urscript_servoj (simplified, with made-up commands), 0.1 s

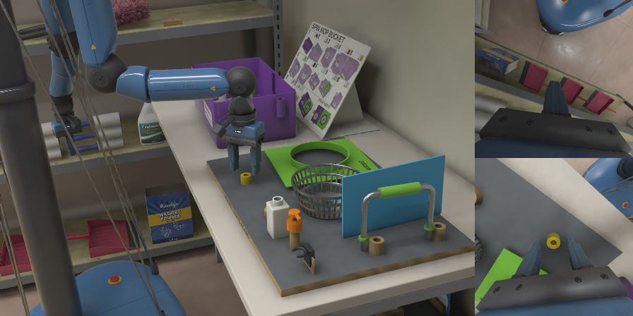R joints 33 -5 95 0 -91 -66, 352 -390 862, 0 0 -100, -54 84 0, 50. L joints 92 -8 59 0 -52 0, 72 431 670, 0 0 -100, -100 -3 0, 0. Torso joints 820. Base. Camera -234 -1513 1487, 41 81 -43, 88 -47 -6
right: servoj([0.5746, -0.0865, 1.6666, 0.0041, -1.5811, -1.1447])
right: rq_move(118)
left: servoj([1.6066, -0.1335, 1.0361, -0.0010, -0.8993, -0.0058])
left: rq_move(255)
set_torso([0.820])
set_base([0.000, 0.000, 0.0000])

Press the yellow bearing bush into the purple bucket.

right: servoj([0.5731, -0.0808, 1.6303, 0.0040, -1.5502, -1.1432])
set_base([0.000, 0.000, 0.0002])
